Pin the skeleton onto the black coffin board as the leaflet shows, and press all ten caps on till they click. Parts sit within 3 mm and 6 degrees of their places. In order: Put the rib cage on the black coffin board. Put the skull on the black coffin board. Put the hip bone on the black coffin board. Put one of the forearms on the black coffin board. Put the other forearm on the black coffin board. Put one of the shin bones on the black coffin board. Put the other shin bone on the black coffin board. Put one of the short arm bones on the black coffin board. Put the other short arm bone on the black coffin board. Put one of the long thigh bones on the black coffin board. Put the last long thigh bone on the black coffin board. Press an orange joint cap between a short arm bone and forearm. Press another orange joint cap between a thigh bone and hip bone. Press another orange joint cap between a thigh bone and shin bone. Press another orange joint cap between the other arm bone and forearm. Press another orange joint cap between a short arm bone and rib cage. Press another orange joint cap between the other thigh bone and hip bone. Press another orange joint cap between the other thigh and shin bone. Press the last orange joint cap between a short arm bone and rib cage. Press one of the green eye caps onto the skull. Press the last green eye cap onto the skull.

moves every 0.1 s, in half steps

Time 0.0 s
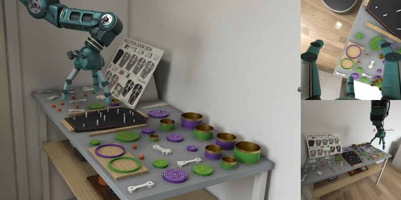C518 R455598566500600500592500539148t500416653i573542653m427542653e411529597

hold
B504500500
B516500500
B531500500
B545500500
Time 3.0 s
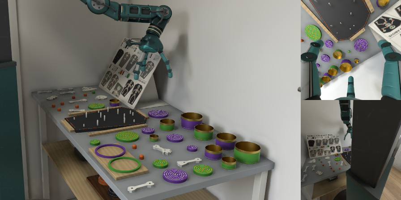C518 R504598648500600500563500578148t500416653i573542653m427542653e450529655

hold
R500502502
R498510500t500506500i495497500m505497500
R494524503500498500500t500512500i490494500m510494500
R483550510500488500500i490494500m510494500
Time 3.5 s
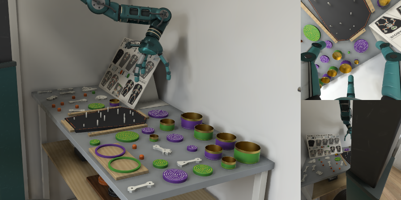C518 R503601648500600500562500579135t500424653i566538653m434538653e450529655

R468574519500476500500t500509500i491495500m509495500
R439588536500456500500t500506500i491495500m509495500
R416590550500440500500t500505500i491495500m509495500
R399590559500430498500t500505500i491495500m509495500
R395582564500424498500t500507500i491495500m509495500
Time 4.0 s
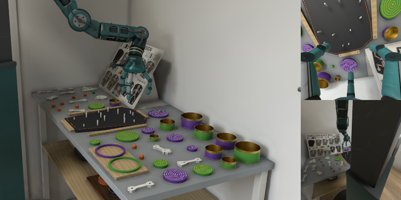C518 R484624660500600500518500598108t500434653i553530653m447530653e430547660

R396562568500422500500t500508500i490494500m510494500
R402538569500422500500t500508500i490494500m510494500
R408516571502424500500t500508500i490494500m510494500
R410506572502424500500t500508500i490494500m510494500
R415500578502422500500t500508500i496497500m504497500
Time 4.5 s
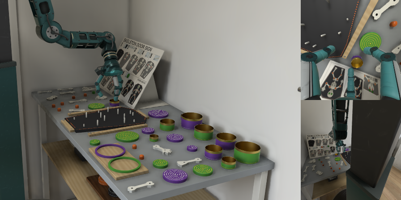C518 R461631676500600500456500590081t500445653i540523653m460523653e399560658

R421500581500422500500t500508500i496497500m504497500
R427500585500424500500t500511500
R434502588502424502500t500503500i494497499m506497499
R440502592502424502500t500509498i485492496m515492496
R446502595502424502500t500503500i500500499m500500499
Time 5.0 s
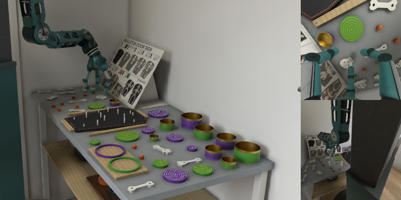C518 R441631701501600499406501533056t500458652i529517651m471517651e387561654

R451500601502422502500t500503500i503502501m497502501
R455500604502422502500
R460500608502424502500
R464500610502424502500
R468500611502424502500
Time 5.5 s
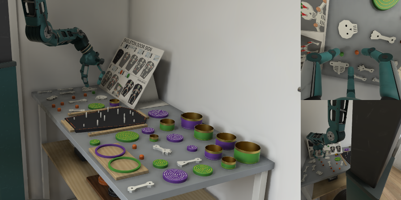C518 R429631727501600499407500464064t500459653i535520653m465520653e388561660

R472504609502426502500
R477516598502434502500
R483526580502446502500
R489528551502466502500
R494524527502484502500
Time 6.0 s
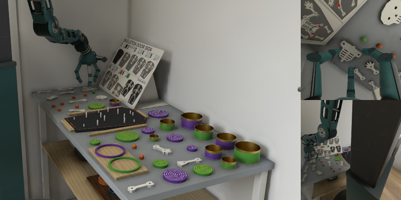C518 R424636747501600499433500426064t500459653i535520653m465520653e392557674

R499516510
R502510504
hold
R502504500500500500500
hold
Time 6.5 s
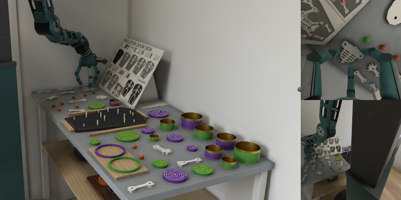C518 R424638748500600500434500425064t500459653i535520653m465520653e393556677

hold
hold
R496510502
R492520505
R494524503
R498520502
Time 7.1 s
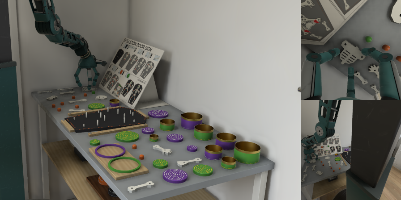C518 R423642748500600500434500425064t500459653i535520653m465520653e393555679

R498516500
R500510500
hold
hold
hold
Rt500505500i495497500m505497500
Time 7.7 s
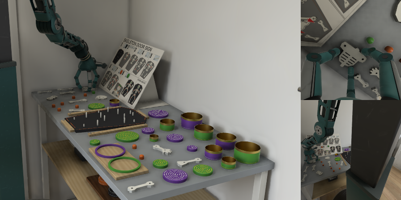C518 R423644748500600500434500425064t500459653i535520653m465520653e393555680

hold
Rt500505500
Rt500505500i495497500m505497500
Rt500505500i495497500m505497500
Rt500501500i497498499m503498499
Rt500504498i493496497m507496497
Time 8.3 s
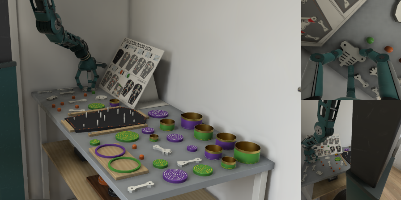C518 R423644748500600500434500425051t500465653i529517653m471517653e393555680

Rt500505498i492496497m508495497
Rm506496498
Rt500505499i492496498m507496498
Rt500504499i491495497m508495497
Rt500504499i490494497m510494497
Rt500505499
R500496500
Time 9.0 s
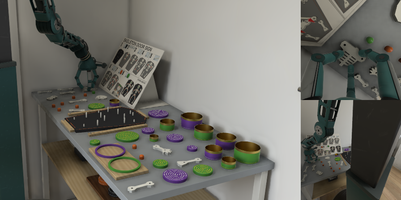C518 R423644748500600500434500425045t500470651i527516652m473516652e393555680

R500486500500502500500i489494496
R504466496500508500500m510494496
R507440487500518500500
R511434471500536500500
R518448456500556500500
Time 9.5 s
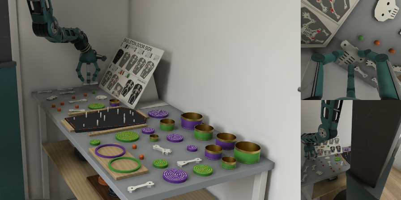C518 R425632744500600500421500438044t500469652i525514651m473515652e391557673

R525472444500572500500
R529490439498580500500
R530500437498584500500
R531500439498584500500
R530500437498584500500
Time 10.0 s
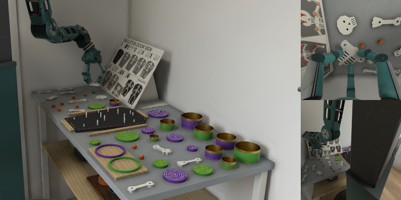C518 R432629729499600501400499506044t500469652i525514651m473515652e391559669

R530500435498584500500
R528500435498584498500
R528500435498584498500
R530500437498584500500
R530502437498584502500
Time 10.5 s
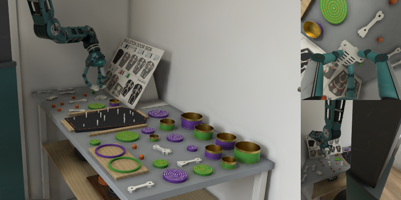C518 R440629712500600501432499573044t500469652i525514651m473515652e395558669

R528500437498584500500
R528500435500584500500
R528500435504582496500
R526500435511582489500
R524500436518582482500
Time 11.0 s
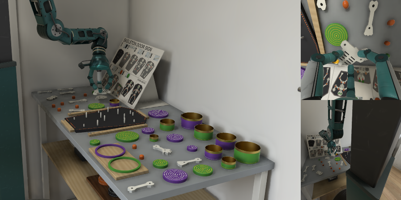C518 R447630695506600505501495600044t500469652i525514651m473515652e399558665

R524500434522582478500
R526500433522582480500
R526500437523582484500
R528500437521582490500
R528502437518580496500
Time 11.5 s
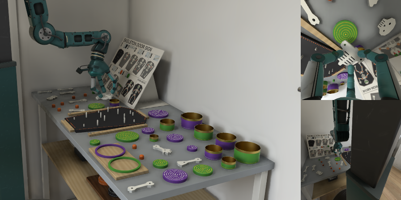C518 R455629679527595512565472570044t500469652i525514651m473515652e393561654

R528502437518580500500
R526500437520580498500
R526498437518580500500
R528500437517580507500
R531500439517580511500
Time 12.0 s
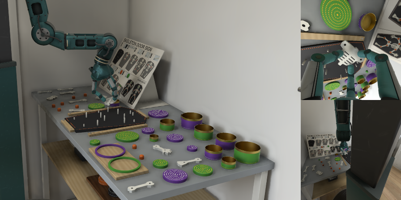C518 R462630662531595506595468504044t500469652i525514651m473515652e396561650

R531500439517580511500
R530500437515580515500
R530498437512580523500
R529500441511574529500
R526506451507564534500
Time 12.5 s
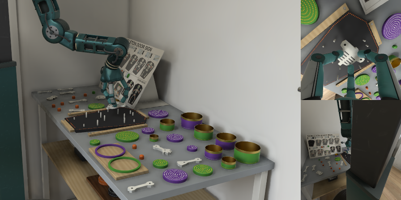C518 R470630646514599500577489438044t500469652i525514651m473515652e409557645

R521512464505546530500
R512514479502526522500
R503512492501512512500
R500510498
R498506500
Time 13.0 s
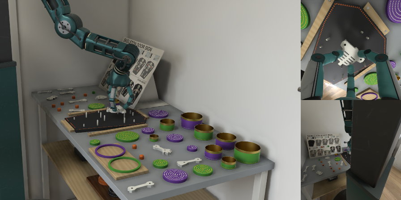C518 R471633642500600500566500425044t500469652i525514651m473515652e423552640

R500504500
hold
hold
hold
hold
hold
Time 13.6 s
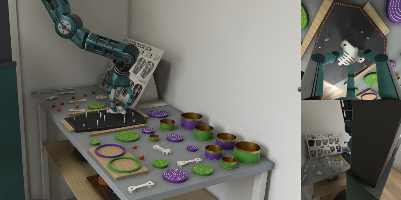C518 R472634642500600500566500425044t500469652i525514651m473515652e423551640

R500500502500496500500
R502502504500492500500
R505502506500490500500
R504504504500492500500
R502506502
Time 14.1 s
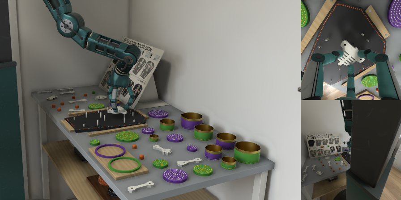C518 R472634643500600500570500429044t500469652i525514651m473515652e425551641

R500510502500498500500
R500510500
R500512500
R500512500
R500512500
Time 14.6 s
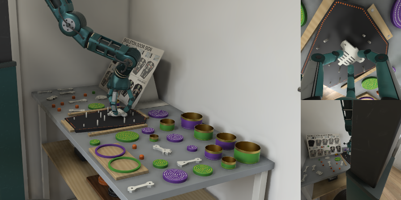C518 R472637643500600500571500429044t500469652i525514651m473515652e427549641

R500512500
R500512500
R502512500
R500510500
R500508500
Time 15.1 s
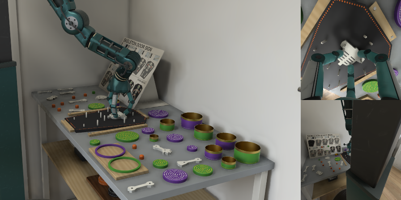C518 R472640643500600500571500429044t500469652i525514651m473515652e430548640

hold
hold
R500500500
Rt500505498i494497498m508495497
R500498500t500499500i501500500m501499499
R500496500t500494500i507504501m495503500
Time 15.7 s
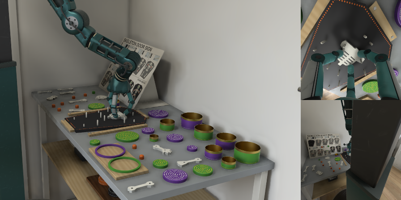C518 R472640643500600500571500429044t500469652i525514651m473515652e430548640

R500488500t500493500i509505501m494504500
R498480504500502500500t500494501m493504501
R494476519500510500500m496502501
R485476537500520500500
R474486565500534500500
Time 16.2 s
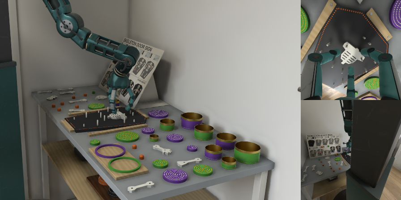C518 R471635647500600500566500424060t500462653i533519652m467519653e422552642

R466496589500546500500t500502500i498499500m502499500
R459500606500554500500t500504499i496498499m505497499
R458500614500558500500t500502500i499499500m502499500
R456500616502562498500
R458500616502562498500
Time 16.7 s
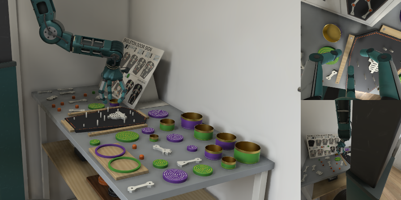C518 R461635674500600499523499403055t500464653i531518652m469518652e402560650

R456500614502562498500
R458500616502562500500
R458502616502560500500
R460502612502558498500
R465504598502552498500
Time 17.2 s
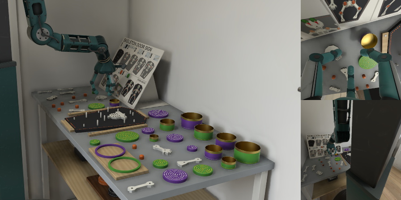C518 R450635703499600499470498405056t500464653i532518652m469518653e391561653

R471508581502544498500
R483510554502528498500
R491512529502514498500
R497512510
R498510502
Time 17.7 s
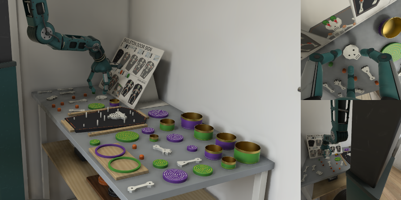C518 R445637716500600499449499414056t500464653i532518652m469518653e391561656

R500504500502500500500
R500502500
hold
hold
hold
R500512496
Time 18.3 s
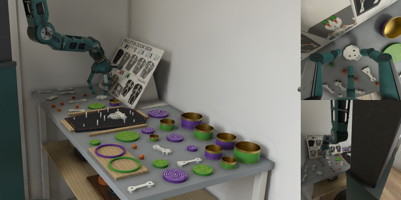C518 R445638716500600500449500414056t500464653i532518652m469518653e391561656

R499522494
R500524496500502500500
R500520500
R500516500
R500510500
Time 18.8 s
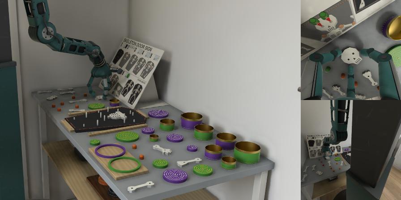C518 R445643715500600500448500415056t500464653i532518652m469518653e392561657

R500504500
hold
hold
Rt500506500i496498500m505497500
hold
Rt500506500
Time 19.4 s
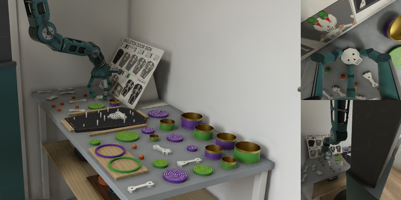C518 R445644715500600500448500415049t500468653i529517652m472516653e392561657

Rt500506500i496498500m505497500
Rt500501500m501500500
Rt500502499i499500500m502499499
Rt500505498i495497499m506496498
Rt500507498i494497498m508495497
Ri493496498
Rt500505499i493496498m507496498
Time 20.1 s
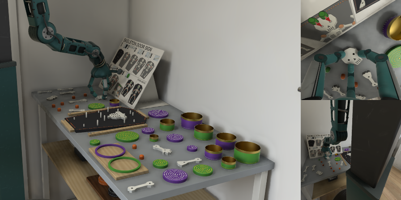C518 R445644715500600500448500415037t500475651i525514652m476514652e392561657

Rt500504499i493496498m508495498
Rt500505498i492495497m509495497
Rt500506498i491495497m510494496
R502498500
R502486498
R507466491
R514446479500504500500
R526448457500508500500
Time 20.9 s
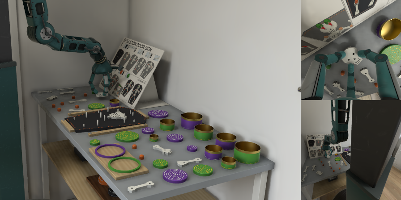C518 R447637713500600500447500415037t500476652i525514652m476514652e390561655

R542468432500514500500
R554486413500518500500
R562496404498518500500
R565500402498518500500
R567500402498520500500
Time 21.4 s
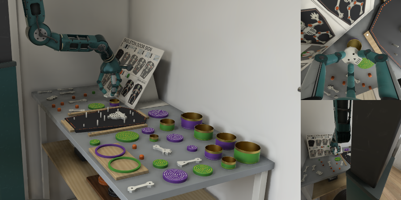C518 R460633691500600500435500424037t500476652i525514652m476514652e390561651

R565500400498520500500
R563500400498520500500
R565500400500520498500
R565500400500520498500
R558502408498518500500
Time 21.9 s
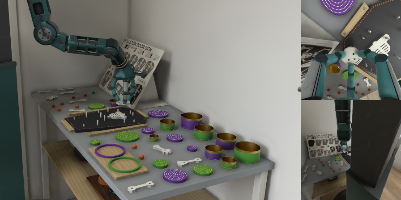C518 R478633665500600501423501437037t500476652i525514652m476514652e400560649

R549502423498516500500
R535504445498510500500
R521506468498506498500
R509508487
R502510496
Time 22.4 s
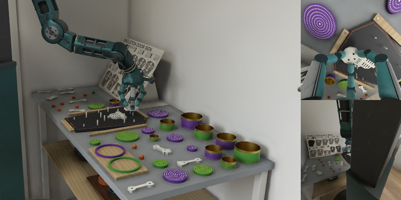C518 R486634652500600500417500444037t500476652i525514652m476514652e408558646

R500506500
R500504500
hold
hold
hold
R498500502
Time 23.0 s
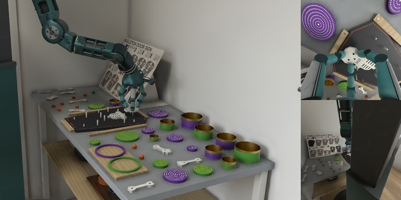C518 R486635652500600500417500444037t500476652i525514652m476514652e408558646

R496504502
R496508502
R498510502
R500510502
R500512500
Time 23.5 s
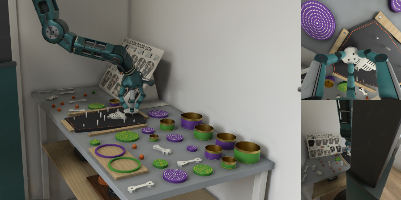C518 R486637653500600500417500444037t500476652i525514652m476514652e408558646

R500512500
R500510500
R500510500
R500512500
hold
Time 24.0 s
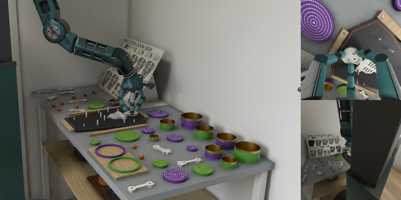C518 R486640653500600500417500444037t500476652i525514652m476514652e410557646

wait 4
Rt500504498i493496497m508496497
R500498500t500497500i498499499m501499499
R500496500t500492501i503502500m496502500
R500486500t500491501i504503501m494503501
R498474500i505503501
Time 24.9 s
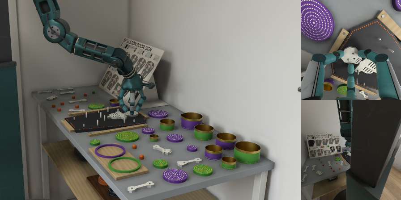C518 R486640653500600500417500444041t500471652i525515652m476514652e409558646

R492458499t500497500
R484450499i501501500m499501500
R476464500
R472484499
R478496498500500502500
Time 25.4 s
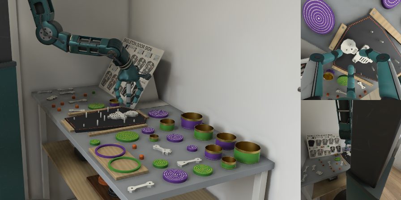C518 R481630652501600500417501444050t500466652i529517652m471517653e401560647

R488500499
hold
hold
hold
Rt500498501i502501501m498501501
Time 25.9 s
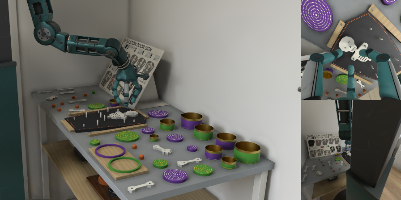C518 R479630652500600500417500444050t500466652i529517652m471517653e400560647

Rt500486504i512507503m487507503
Rt500467504i528516503m471516503
Rt500460501i537522500m464521500
Rt500464497i533519497m467519497
Rt500479496
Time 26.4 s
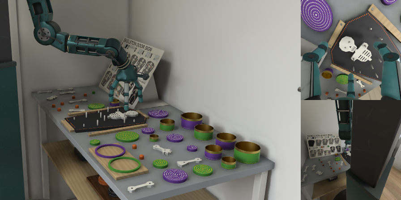C518 R479630652500600500417500444139t500422655i567539654m433539655e400560647

Rt500489497
hold
hold
Rt500500499
R500504500t500511500i496497500m504498500
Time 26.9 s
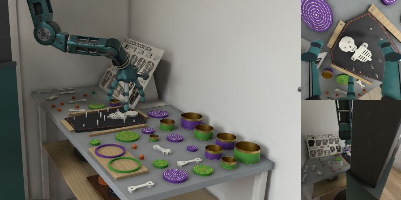C518 R479630652500600500417500444148t500416652i572542653m428542653e400560647

R498512500t500513500i491495500m509495500
R500520500500494500500t500512500i490494500m509495500
R500522500500484500500t500508499i491495499m509495499
R500516500500470500500t500505500i491495499m508495499
R500508500500456500500t500504500i490494500m509495499
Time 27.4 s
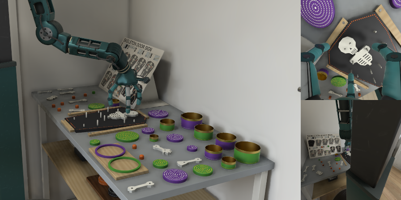C518 R479635652500600500427500432118t500432652i558533652m442534653e403559646

R492502505500444500500t500505500i489494500m510494500
R479498514500436500500t500506500i489494500m511494500
R456500526500434500500t500507500i490494500m511494500
R435500538500432500500t500508500i489494500m510494500
R416500550500432502500t500508500i489494497m510494499
